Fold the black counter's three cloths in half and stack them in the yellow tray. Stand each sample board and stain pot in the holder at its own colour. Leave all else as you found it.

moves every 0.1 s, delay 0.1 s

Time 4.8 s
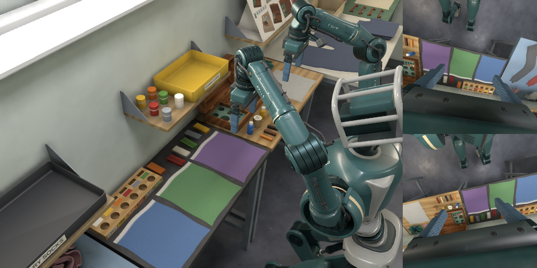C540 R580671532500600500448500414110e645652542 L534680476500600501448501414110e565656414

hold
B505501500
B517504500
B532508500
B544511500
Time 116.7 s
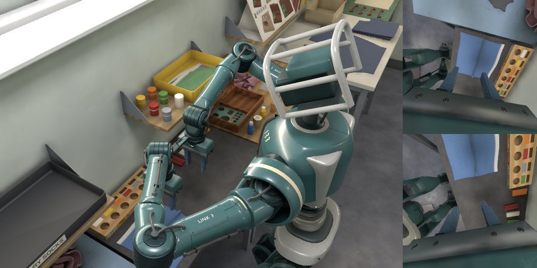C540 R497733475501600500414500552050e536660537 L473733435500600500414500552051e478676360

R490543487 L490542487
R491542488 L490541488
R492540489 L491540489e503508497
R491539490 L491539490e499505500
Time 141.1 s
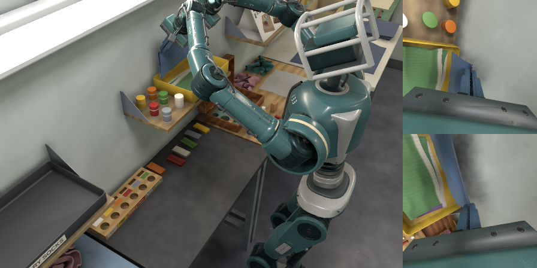C540 R490664601447579532432439541003e588646601 L466664561447579532433438541003e507644473

hold
hold
hold
hold
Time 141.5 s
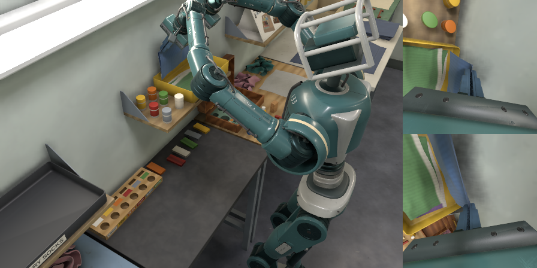C540 R491664601447579532432439541003e588646601 L466664561447579532433438541003e507644473

hold
hold
hold
hold
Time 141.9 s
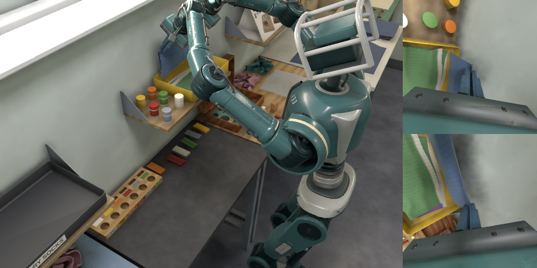C540 R491664601447579532432439541003e588646601 L466664561447579532432438541003e507644473

hold
hold
hold
R498504502 L499504500
R497508502 L498508501
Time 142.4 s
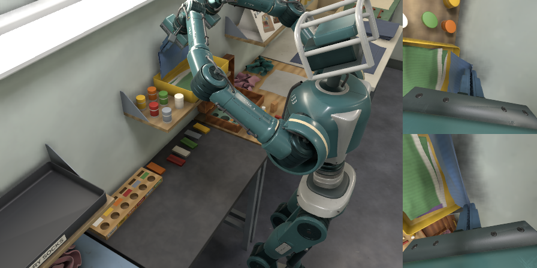C540 R491664601447579532432439541003e588646601 L466664561447579532432438541003e507644473

R498511502499500499500 L498511501499500499500
R500513501 L500513500499500498500
R504513498499500498500 L504513498499499498500
R508512495499500498500 L508512495498499498500
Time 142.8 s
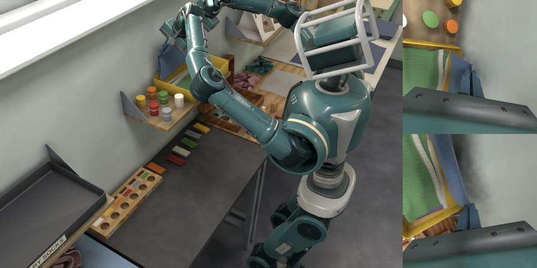C540 R490668602448580531432440541003e588648602 L466668562449580531432440541003e506646473

R511510494498500497500 L511510493498500497500
R512509493497500496500 L512509493498500496500
R512509493497500496500 L511509493497500495500
R511509493498500496500 L511509493497500495500
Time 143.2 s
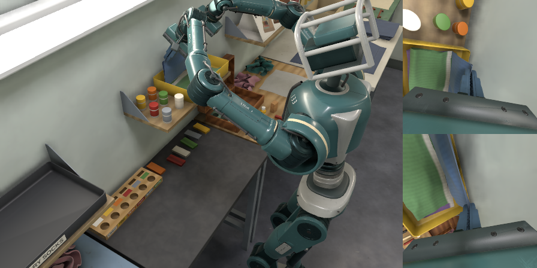C540 R494673599452583529429444543003e590649604 L470673559452583529429444542003e504647471

R511510493497500495500 L511509493497500496500
R511511493497500494500 L511510493497500496500e499499496
R510511494497500495500 L510511494497500495500
R510512494497500495500 L510512494497500495500
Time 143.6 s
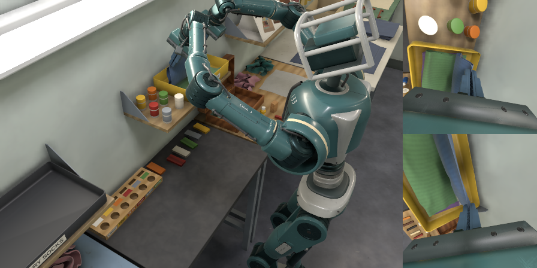C540 R499677596458587525425451545003e591650605 L475677556458587525425451545003e504647470

R510512494497500495500 L510513494496500494500
R509512494496500494500 L510512493496500494500
R509512494496500494500 L509512494496500494500
R509512494496500494500 L509513494496500494500
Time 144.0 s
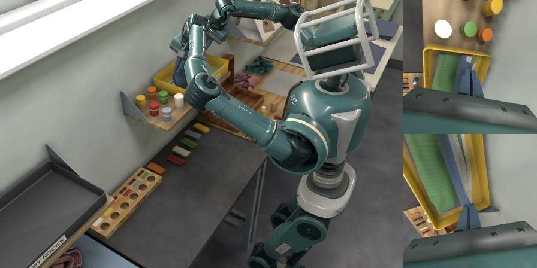C540 R503682594465591521422459547003e591651607 L479682554465591521422459547003e503649469

R510513495496500494500 L509513495496500494500
R510513495496500494500 L510512495497500494500
R509512494497500494500 L510512494496500494500
R509512494497500493500 L509512493496500494500
